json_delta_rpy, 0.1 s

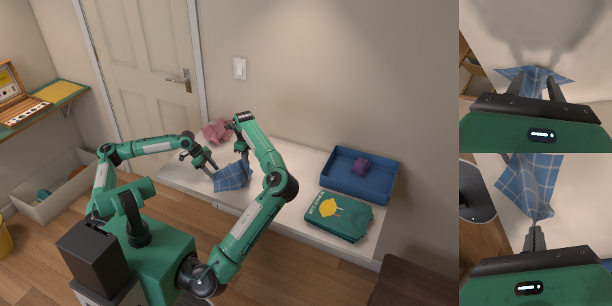R 632 -103 931, -1 0 -100, 100 1 -1, 2. L 613 59 810, 11 -57 -81, 99 16 2, 50. Base. Camera -439 -682 1952, 66 41 -63, 49 -87 -5

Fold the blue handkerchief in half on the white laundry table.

{"right": {"grip": 0.05}, "left": {"position": {"x": 0.3, "y": -2.4, "z": -3.3}}}
